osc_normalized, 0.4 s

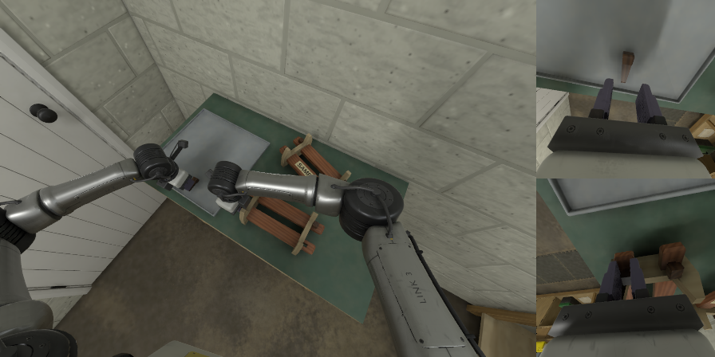R 398 160 74, -2 -7 -100, 96 -27 0, 17. L 428 371 72, 14 -4 -99, -24 -97 0, 37. Base. Head 15 64. Camera 220 16 701, 42 11 -90, 25 -97 0

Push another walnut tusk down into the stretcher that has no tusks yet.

[-0.005, 0.003, -0.008, 0.000, 0.000, 0.000, 1.00, 0.006, 0.002, -0.061, 0.000, 0.000, 0.000, 0.20, 0.000, 0.000, 0.000, 0.000, 0.000]
